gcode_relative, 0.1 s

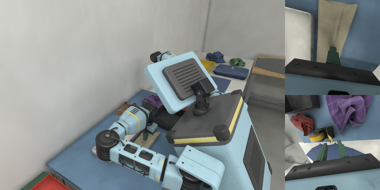R 568 -505 156, -33 0 -94, 94 1 -33, 32. L 414 5 49, 10 1 -99, -99 0 -10, 0. Base. Camera -28 707 821, 47 -72 -50, -84 -54 -1

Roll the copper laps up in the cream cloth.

T1 G91 G1 X-0.7 Y0.2 Z-2.5
T2 G91 G1 X-5.8 Y-0.5 Z1.4 A-0.1 B-2.9 C0.0 S0.0
